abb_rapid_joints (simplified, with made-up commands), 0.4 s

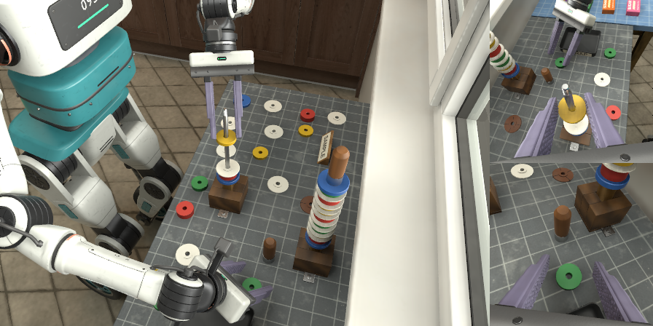R joints 54 35 -48 51 -86 69 -73, 624 -239 49, 22 60 -77, 94 -35 0, 67. L joints 65 27 -60 113 -115 76 16, 471 -43 243, 31 -56 -77, -87 -49 0, 41. Torso joints 345. Base. Camera 763 -587 870, -27 59 -76, 91 42 0
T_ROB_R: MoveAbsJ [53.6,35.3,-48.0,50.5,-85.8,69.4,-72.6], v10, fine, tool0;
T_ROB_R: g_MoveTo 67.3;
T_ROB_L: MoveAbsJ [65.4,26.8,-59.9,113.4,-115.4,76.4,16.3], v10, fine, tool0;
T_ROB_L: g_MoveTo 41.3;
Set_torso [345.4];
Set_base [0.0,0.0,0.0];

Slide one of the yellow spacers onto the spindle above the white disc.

T_ROB_R: MoveAbsJ [53.6,35.3,-48.0,50.6,-85.8,69.4,-72.6], v10, fine, tool0;
T_ROB_L: MoveAbsJ [56.8,29.1,-64.2,108.6,-116.5,65.9,2.0], v300, fine, tool0;
T_ROB_L: g_MoveTo 31.4;
